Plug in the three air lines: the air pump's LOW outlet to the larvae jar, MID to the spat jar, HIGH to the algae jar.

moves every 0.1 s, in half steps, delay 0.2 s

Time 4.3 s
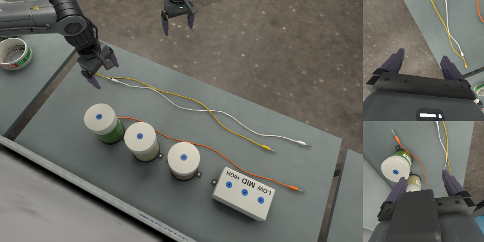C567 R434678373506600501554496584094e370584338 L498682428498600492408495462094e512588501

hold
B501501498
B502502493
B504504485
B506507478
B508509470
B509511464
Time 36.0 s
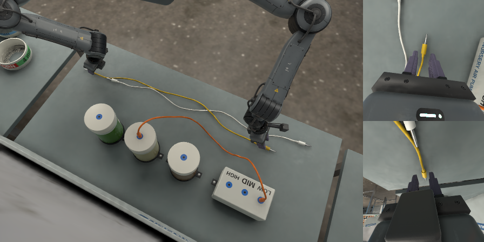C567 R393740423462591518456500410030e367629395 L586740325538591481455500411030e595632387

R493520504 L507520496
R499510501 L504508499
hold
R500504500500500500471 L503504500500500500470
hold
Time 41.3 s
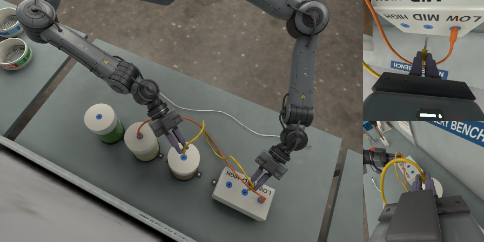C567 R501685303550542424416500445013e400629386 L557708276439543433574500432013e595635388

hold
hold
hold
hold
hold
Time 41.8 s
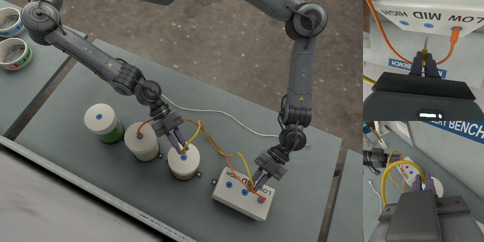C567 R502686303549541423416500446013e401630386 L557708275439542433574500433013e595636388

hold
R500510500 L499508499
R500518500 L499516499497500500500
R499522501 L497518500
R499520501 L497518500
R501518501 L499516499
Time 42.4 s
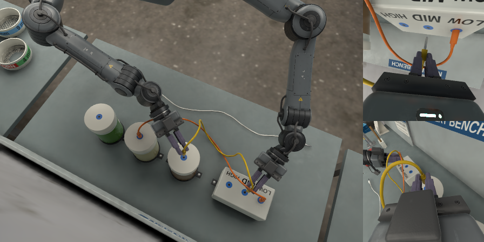C567 R501688303549542423416500446013e401631386 L557710275439541432574500433013e594637387

R500514500 L500512500
R500512500 L500510500
R500510500 L500510500
R500510500 L500510500
R500510500 L500510500
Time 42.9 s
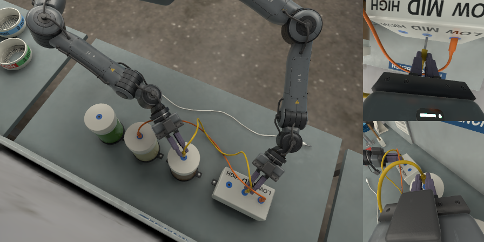C567 R501693304549541424416500446013e402634386 L557714275439541432574499433013e593640386

R500508500 L500510500
R500506500 L500508500
R500504500
hold
hold
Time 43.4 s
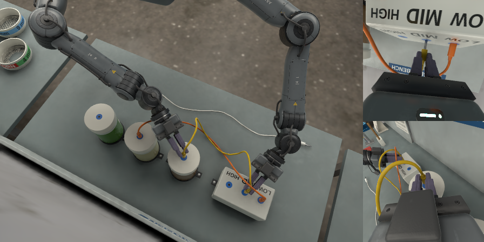C567 R501695304549541424416500446013e402635387 L557716275439541432574500433013e592642386

R500512500e504498501 L499512501501500499500
R499524501501500501500 L499524501
R499530501 L499532504504500499500
R499534504503500503500 L499536507
R497536506 L497538508
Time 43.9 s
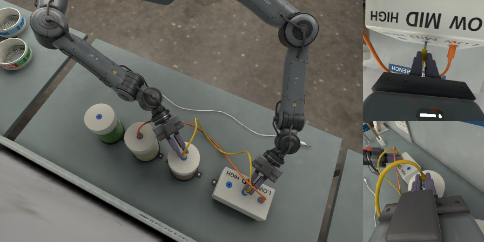C567 R502697303549541423416500446013e403636387 L556718275439541432574500433013e591642385

R497542506507498504500 L496542510507498496500
R496544507 L496544513508498494500
R496534507 L496534513508500494500
R496528507506500506500 L496530513
hold
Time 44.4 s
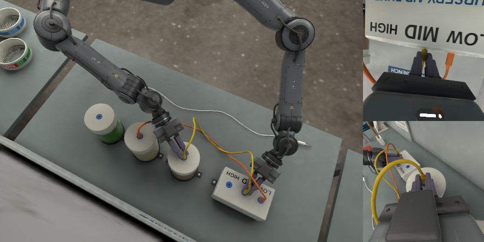C567 R502701303550541424416500445013e404639387 L557722275439541432574500433013e589645385

hold
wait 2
R497516506504500504500 L497518508504500499500
R499508504501500501500 L499508504501500499500
R499502501500500500500 L500502500500498500500
R499498501 L500496497500498500500
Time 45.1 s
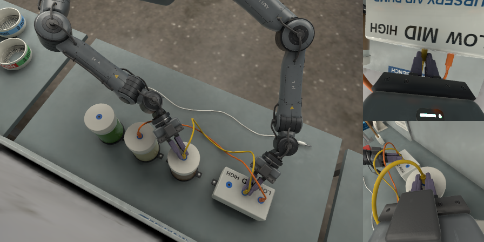C567 R502701303550541424416500446013e404639387 L557722275439541433574500433013e589645385

R499496501e503490497 L500494497499500499500
hold
R500496500
hold
R500500500 L501500499500500500500
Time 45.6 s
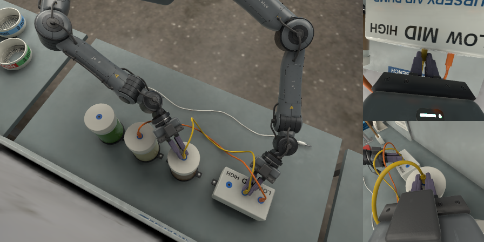C567 R502701303550542424416500446013e405638387 L557722275439542432574500433013e589645384

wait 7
R500500500500500500517 L500500500500500500517
hold
hold
L500500500
hold
R494488508 L506494506499500501500
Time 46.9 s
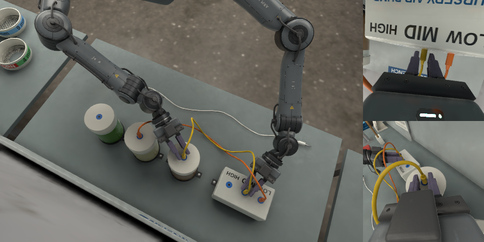C567 R502701303550541424416500446030e405638387 L557722275439542433574500433030e589645384

R486470523 L514482514
R477446537499496504500 L523468526500502494500
R473424544500490511500e439430496 L528456534503508486500
R472410548503486517500e445414498 L532448535506512477500
R472408551507482518500e445410504 L532444533507516473500
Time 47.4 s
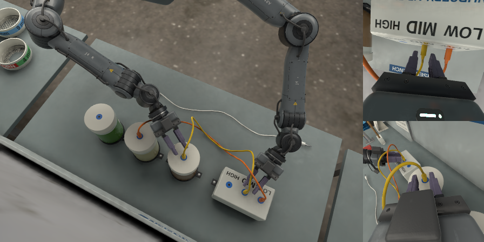C567 R499694308550542424417499445030e398634387 L559718278439542433574498432030e593641387

R467414555511480523500e452410511 L531444534506518472500
R463422562514482523500e459412515 L530446535507518470500
R457430571517484523500 L534446537509518472500
R452440576518486524500 L537448537509518472500
R446454585520490523500 L539452540507518470500
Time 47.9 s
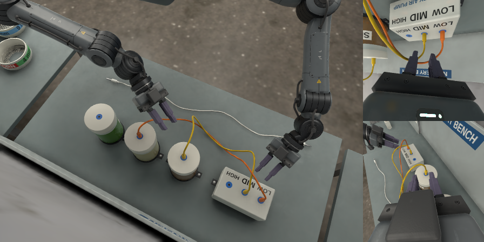C567 R490671323552556436428489432030e383610389 L568703288443560444561485422030e601624397

R442470592520492523500e469432531 L542456543507518470500
R439488595521492524500e472440531 L547462544507518470500
R438504596521492524500e474454528 L551470545507518470500
R438520596521492524500e476468524 L555482550509516472500
R438534593521492524500e483476520 L559494551509516472500
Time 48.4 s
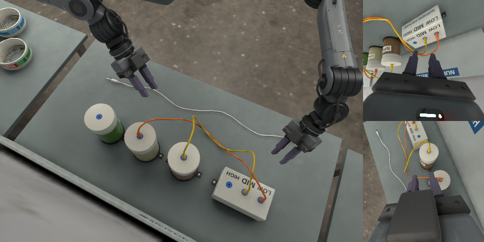C567 R475660347544576452438487423030e373591397 L580690299455578457542476413030e604617403

R438546590523494526500 L559508551507518470500
R439554589521494527500 L559518551507518470500
R442560583520494526500 L556530548507516470500
R443568579520496526500 L555538544507516470500
R446574576520496526500e514512486 L549546541507516470500
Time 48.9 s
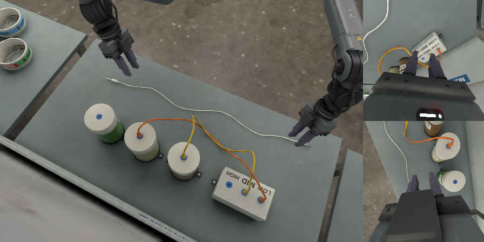C567 R458669372527591470446488417030e368585401 L596689314472591469520474406030e606613408

R447576572520496526500e521516482 L547552538507516470500
R449580568520496526500e527526476 L544556535507516470500
R452584562520496526500e535536470 L541558530507516470500
R455588556520494526500e541544468 L538562527507518470500
R456590552517494525500 L534566523507518470500
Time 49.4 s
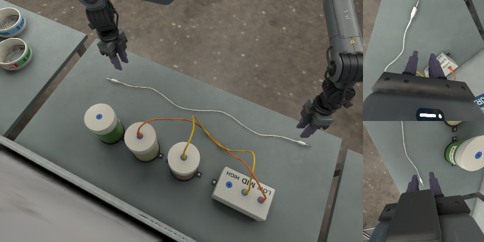C567 R442690392505599488452492413030e372590397 L609702325495597478498478403030e606611410

R459594547517496525500 L528568520507516470500
R463596540517496525500 L524570516507516470500
R467596530517496525500 L520570509506516469500
R472596523517496525500e568574480 L516568504504516470500
R479582513515494524500 L510556501506516475500
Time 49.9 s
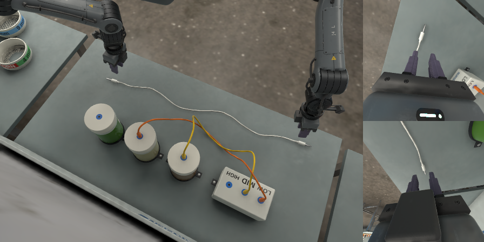C567 R431715406481598505458496410030e385607388 L618721331519597484477489403030e605615406

R487556504513496518500 L507538499506514477500
R493530499507498513500 L503520497503508483500
R496510499503498506500
R500500500
hold
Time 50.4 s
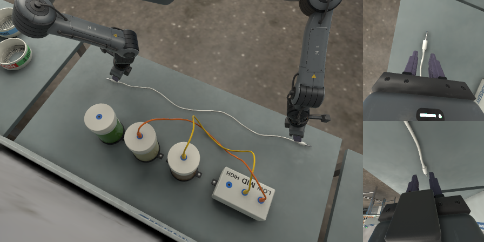C567 R425734409462591516461500408030e400622385 L621734331539591484463500407030e602623399

hold
R497506500 L504504496
R492514503 L511512494
R486524506500498500500 L517524492
R484534504 L521534490
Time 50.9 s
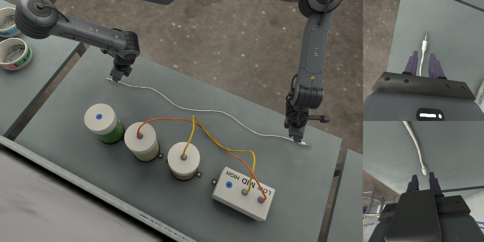C567 R425735409461591516462500408030e400622385 L622735331539591484463500407030e602624399

R484538504500498500500 L520538489
R486538503 L517540492
R489532503500498500500 L514536494
R493524504 L508526497
R499514501 L504512499
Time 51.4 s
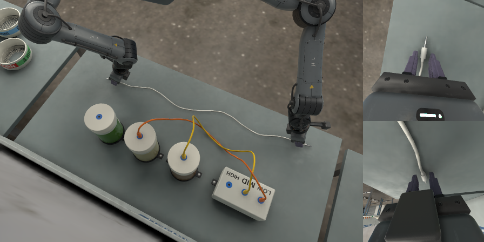C567 R420745410461591515464500407030e399630386 L627745328539591485463500407030e599631394

R500504500
R500504500500500500470 L503504500500500500470
hold
hold
hold
hold
